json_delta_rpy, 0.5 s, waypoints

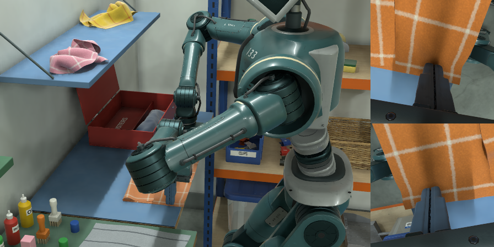R 320 -129 14, 0 0 -100, 100 1 0, 0. L 318 105 14, 1 -1 -100, -100 0 -1, 0. Base. Camera 58 1268 799, 17 -89 -42, -98 -19 0

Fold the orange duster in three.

{"right": {"position": {"x": -14.8, "y": -0.6, "z": 0.0}, "rotation": {"roll": 0.1, "pitch": -0.3, "yaw": 0.0}, "grip": 0.09}, "left": {"position": {"x": -14.5, "y": 0.2, "z": -1.0}, "rotation": {"roll": 0.2, "pitch": 0.0, "yaw": 0.0}, "grip": 0.09}, "base": {"forward": -0.1, "left": 0.0, "turn_left": 0.0}}
